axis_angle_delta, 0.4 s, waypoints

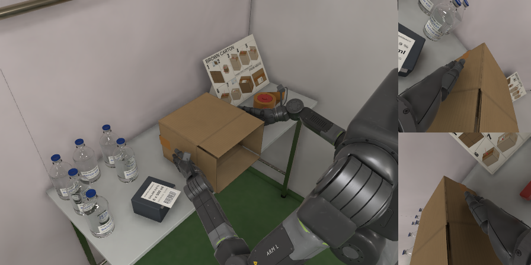R 519 -215 893, 32 94 -13, 84 -34 -42, 28, tips 55 104 74, 26 141 100, 4 153 102, -18 145 98, -40 124 84. L 533 27 893, 21 -97 -13, -88 -24 42, 29, tips 56 -104 75, 27 -143 97, 5 -153 102, -17 -144 98, -40 -123 85. Base. Camera -33 673 1705, 51 -58 -64, -76 -65 -2

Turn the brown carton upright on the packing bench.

right position: -2.6 0.4 -2.1; rotation: -0.04 -1.00 0.00 22.6; gripper: 2.8; thumb: 0.0 0.0 0.0; index: 0.1 0.3 -0.4; middle: 0.0 0.0 0.1; little: 0.0 0.0 0.0
left position: -2.6 0.1 -2.2; rotation: -0.07 -1.00 0.01 22.2; gripper: 2.9; thumb: 0.0 0.0 0.0; index: 0.0 0.1 0.0; middle: 0.0 0.0 0.0; ring: 0.0 0.0 0.0; little: 0.0 0.1 0.0
base: 0.0 0.0 0.0
